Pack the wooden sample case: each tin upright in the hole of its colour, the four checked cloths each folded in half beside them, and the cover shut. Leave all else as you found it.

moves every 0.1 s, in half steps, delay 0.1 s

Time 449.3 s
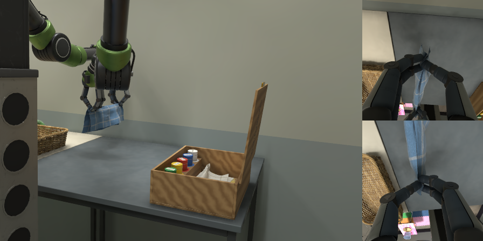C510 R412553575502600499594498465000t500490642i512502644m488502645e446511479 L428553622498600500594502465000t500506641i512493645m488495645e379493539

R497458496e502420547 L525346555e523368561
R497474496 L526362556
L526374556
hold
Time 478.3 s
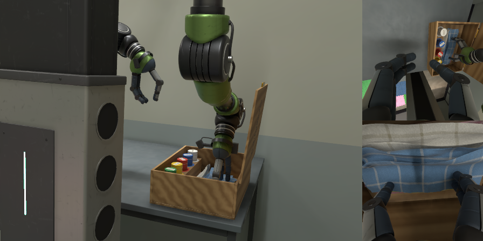C510 R532595488500600500533500595120t500431645i512568647m488568647e508502424 L472536524524597492588475460028t500523645i512478647m488478647e401502453

hold
hold
hold
R497504496
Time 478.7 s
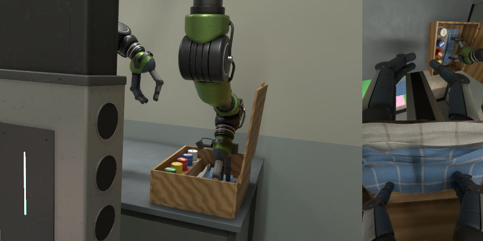C510 R532595488500600501533499595120t500431645i512568647m488568647e508502423 L472536524524597492588474460028t500523645i512478647m488478647e401502453

R497506496
R499506497
R500506496501500498500
R503506495
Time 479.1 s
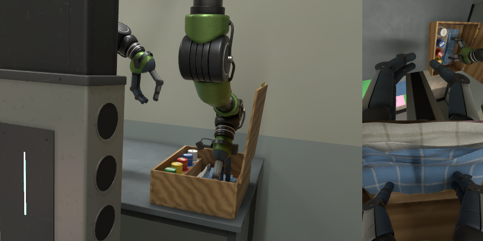C510 R532596488500600501533499595121t500430645i512568647m488568647e508502423 L472536524524597492588475460028t500523645i512478647m488478647e401502453

R503504495
R506504494t500501501
R506504494
R506504494t500502501
